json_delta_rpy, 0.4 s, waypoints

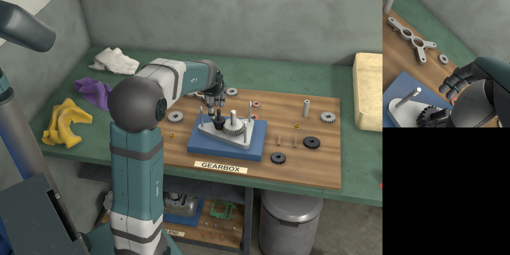R 483 314 130, 1 -1 -100, 81 59 0, 47, tips 15 13 125, 24 76 126, 6 76 125. Base. Camera -69 -478 930, 37 64 -67, 83 -55 -7

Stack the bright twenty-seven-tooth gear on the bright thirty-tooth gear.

{"arm": {"position": {"x": -26.6, "y": 75.4, "z": 13.1}, "rotation": {"roll": 1.3, "pitch": 0.8, "yaw": 6.0}, "grip": 0.82, "thumb": {"thumb_x": 0.0, "thumb_y": -13.7, "thumb_z": -0.1}, "index": {"index_x": -0.1, "index_y": 17.4, "index_z": -0.2}, "middle": {"middle_x": 0.0, "middle_y": 17.9, "middle_z": -0.2}}}
